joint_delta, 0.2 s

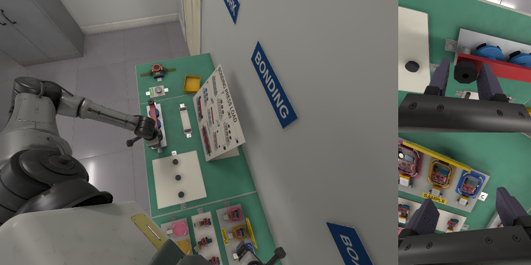R joints -44 2 3 139 0 -85 4, 160 -265 117, 18 -6 -98, -7 -100 5, 94. L joints 14 72 -69 119 42 -59 -157, 248 370 79, 0 0 -100, 55 83 0, 46. Torso joints 621. Base. Head 41 69. Camera 202 37 844, 27 24 -93, 65 -76 0

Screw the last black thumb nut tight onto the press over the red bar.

L499501500500500503500500 B500500500
